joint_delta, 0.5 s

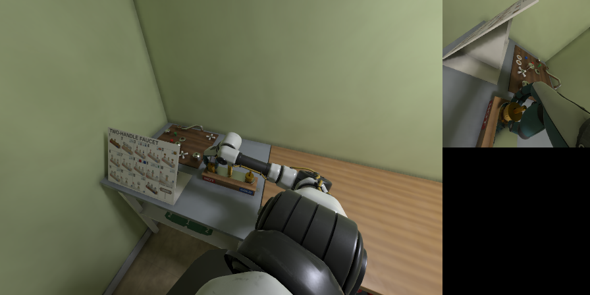R joints -8 54 113 44 -59 15, 429 -415 99, 0 0 -100, 100 9 0, 32, tips 12 23 124, 25 70 125, 7 71 125, -10 40 63, -21 39 57. Torso joints 440. Base. Head -48 42. Camera 47 -68 689, 50 -55 -67, -74 -67 0

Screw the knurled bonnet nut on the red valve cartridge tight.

R506452513389451615484t510536486i497481494m499481492r500500495l500500496 B500500500 E501500
